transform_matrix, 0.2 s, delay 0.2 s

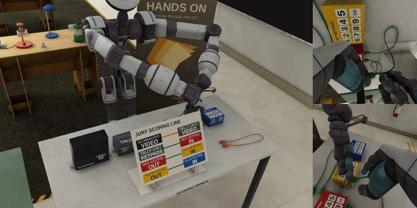R 720 172 226, -32 -9 -94, 6 99 -11, 30, tips 21 33 153, 30 83 155, 6 83 154. L 666 178 191, 51 -86 0, 14 9 99, 1, tips 22 -42 153, 24 -72 155, 8 -56 81. Base. Camera 1816 -719 1268, -70 41 -58, 46 88 6
right matrix: -0.947 0.056 -0.316 0.720 0.087 0.992 -0.087 0.172 0.309 -0.110 -0.945 0.226; gripper: 0.030; thumb: 0.021 0.033 0.153; index: 0.030 0.083 0.155; middle: 0.006 0.083 0.154
left matrix: 0.849 0.137 0.509 0.666 0.502 0.086 -0.860 0.178 -0.162 0.987 0.004 0.191; gripper: 0.001; thumb: 0.022 -0.042 0.153; index: 0.024 -0.072 0.155; middle: 0.008 -0.056 0.081
base: 0.000 0.000 0.000

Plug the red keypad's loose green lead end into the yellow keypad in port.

right matrix: -0.973 0.059 -0.223 0.727 0.077 0.995 -0.071 0.172 0.218 -0.086 -0.972 0.244
left matrix: 0.925 0.083 0.372 0.667 0.368 0.054 -0.928 0.181 -0.097 0.995 0.020 0.190; gripper: 0.000; thumb: 0.023 -0.047 0.152; index: 0.025 -0.067 0.154
